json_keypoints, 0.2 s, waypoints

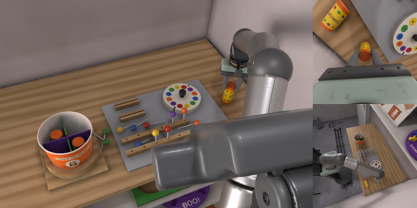R 564 -352 93, 0 0 -100, 50 87 0, 38. Camera -118 286 944, 61 -28 -74, -39 -92 3
{"arm": {"points": [564.3, -351.7, 213.5, 549.9, -376.8, 93.5, 579.0, -326.6, 93.5]}}

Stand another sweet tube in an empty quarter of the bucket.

{"arm": {"points": [564.3, -351.6, 225.5, 551.2, -374.7, 105.5, 577.8, -328.8, 105.5]}}
